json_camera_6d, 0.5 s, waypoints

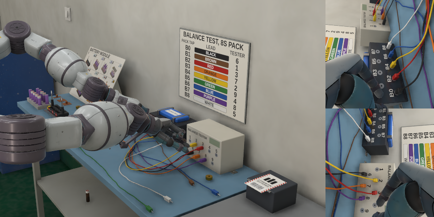R 78 136 1608, 79 60 11, 17 -40 90, 5, tips 21 40 153, 24 76 155, 9 55 93. L -93 35 1965, 46 39 80, -84 -8 53, 5, tips 21 -40 153, 24 -76 154, 8 -55 92. Base. Camera 763, 0 -95 -32
{"right": {"position": [0.078, 0.136, 1.608], "rotation": [-0.582, 0.696, 0.421, 0.175, -0.398, 0.901], "gripper": 0.005, "thumb": [0.021, 0.040, 0.153], "index": [0.024, 0.076, 0.155], "middle": [0.009, 0.055, 0.093]}, "left": {"position": [-0.093, 0.035, 1.965], "rotation": [-0.273, 0.919, -0.286, -0.843, -0.085, 0.532], "gripper": 0.005, "thumb": [0.021, -0.040, 0.153], "index": [0.024, -0.076, 0.154], "middle": [0.008, -0.055, 0.092]}, "base": [0.000, 0.000, 0.000]}

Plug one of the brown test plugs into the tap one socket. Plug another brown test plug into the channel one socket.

{"right": {"position": [0.087, 0.171, 1.575], "rotation": [-0.376, 0.599, 0.707, 0.703, -0.312, 0.639], "gripper": 0.005, "thumb": [0.021, 0.039, 0.153], "index": [0.023, 0.076, 0.155], "middle": [0.009, 0.055, 0.092]}, "left": {"position": [-0.114, 0.022, 2.036], "rotation": [-0.040, 0.941, -0.336, -0.980, 0.029, 0.197], "gripper": 0.005, "thumb": [0.021, -0.040, 0.153], "index": [0.024, -0.076, 0.155], "middle": [0.008, -0.055, 0.092]}, "base": [0.000, 0.000, 0.000]}
